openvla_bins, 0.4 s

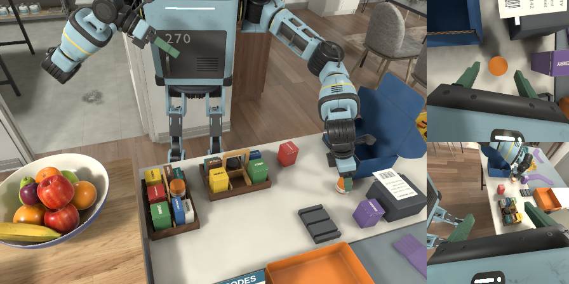R -121 -271 868, 80 48 35, 20 34 -92, 110. L 430 116 948, 33 71 62, -7 67 -74, 75. Base. Camera 786, 1 -73 -68

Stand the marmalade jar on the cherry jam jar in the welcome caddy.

128 128 128 128 128 128 255 135 144 142 128 128 128 174 128 128 128
